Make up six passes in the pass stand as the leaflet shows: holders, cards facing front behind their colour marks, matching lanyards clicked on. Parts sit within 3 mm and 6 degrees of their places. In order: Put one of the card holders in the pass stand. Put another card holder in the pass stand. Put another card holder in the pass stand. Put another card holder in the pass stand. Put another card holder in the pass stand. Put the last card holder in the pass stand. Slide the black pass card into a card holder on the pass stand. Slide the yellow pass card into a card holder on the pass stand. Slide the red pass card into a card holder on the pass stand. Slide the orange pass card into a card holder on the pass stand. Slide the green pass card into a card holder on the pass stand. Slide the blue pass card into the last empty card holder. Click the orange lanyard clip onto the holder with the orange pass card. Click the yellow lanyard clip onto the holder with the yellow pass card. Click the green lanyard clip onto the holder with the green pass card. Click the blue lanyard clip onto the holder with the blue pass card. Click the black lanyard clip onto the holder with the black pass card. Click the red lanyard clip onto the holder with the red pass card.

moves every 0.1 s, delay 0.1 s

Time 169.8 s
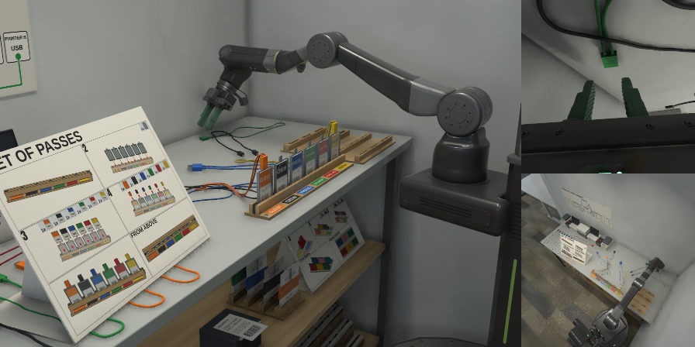C518 R454616745451576459564500423034e551550708

R502499499
R503498498
hold
hold
hold
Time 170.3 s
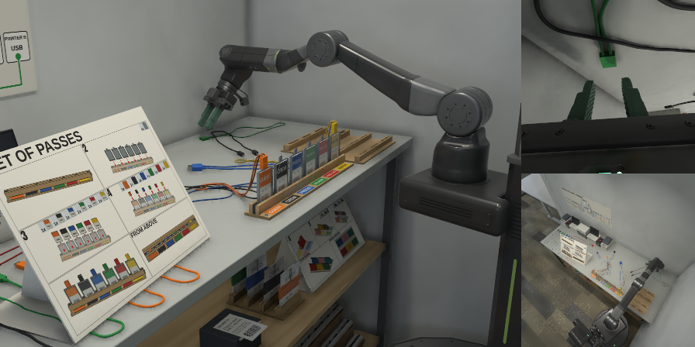C518 R454616744451576459564500423034e552549707

R501507498500496500500
R500515496500493500500
R500521497500495500500
R501518498
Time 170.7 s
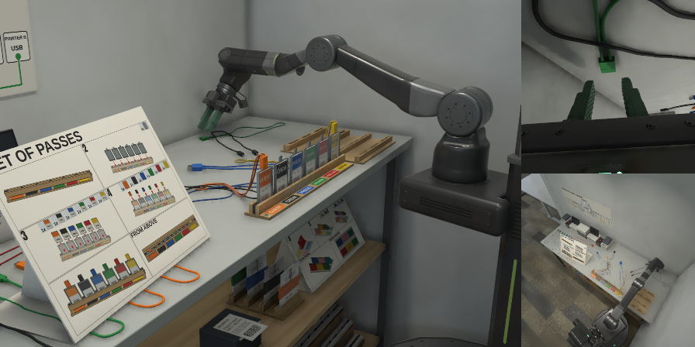C518 R454621744453577456568500427034e550555708

R502510499500499500500
hold
hold
hold
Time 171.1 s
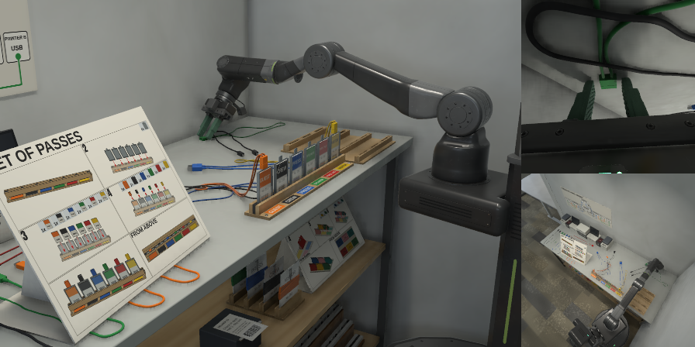C518 R454625743454577455570500428034e549557709

R502499499500500500466
hold
R501499500
hold
hold
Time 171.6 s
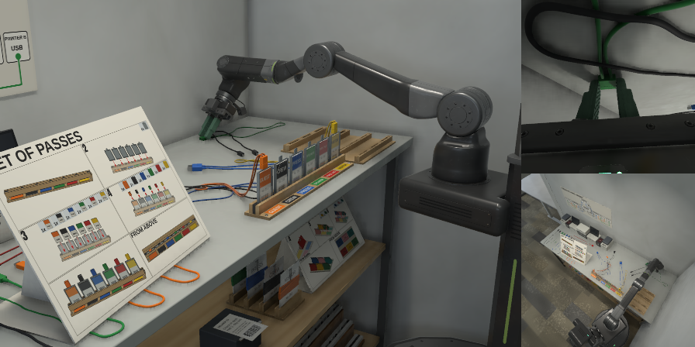C518 R454625743454577455570500428020e549557709

hold
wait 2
R499486492500502502500
R496473485499505504500
R496467482497507505500
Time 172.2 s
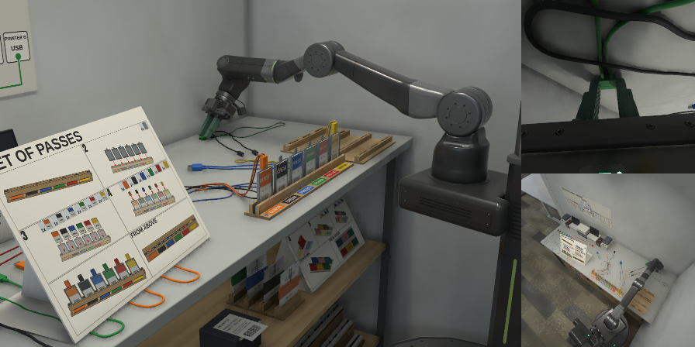C518 R453623742453576455569500427020e550554708

R496470483496509506500
R498470488496510508500
R501467493496510508500
R505466500496510508500
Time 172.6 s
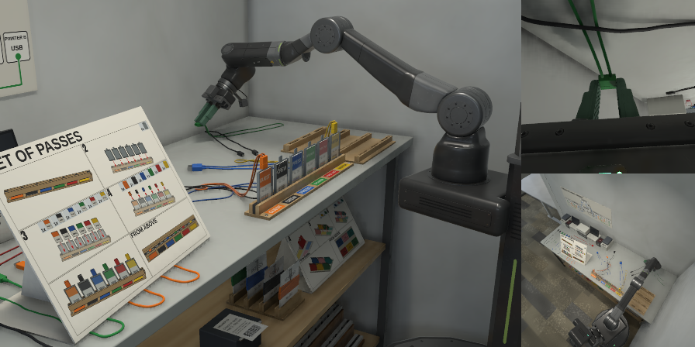C518 R451608735438568460557503418020e556533702

R506465503496509507500
R507463506496509507500
R508462507496509507500
R509462508497508506500
